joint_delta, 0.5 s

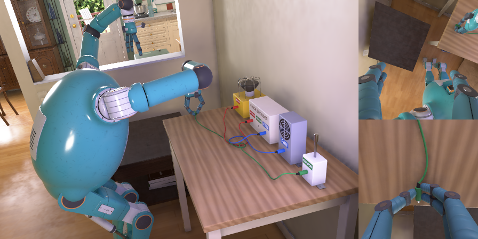R joints 120 38 -84 86 94 -82 -93, 527 5 34, 1 -1 -100, -98 22 -1, 7, tips 0 -12 144, 12 12 146, -12 12 146. L joints 165 91 -89 113 -47 112 -27, 357 256 356, 0 0 -100, 0 -100 0, 126, tips 0 75 145, 12 -74 147, -12 -74 147. Torso joints 348. Base. Camera -169 -1236 665, 39 82 -42, 86 -49 -13

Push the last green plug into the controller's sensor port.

R506510506507507491510493t500517492i500485494m500487494 B500500500
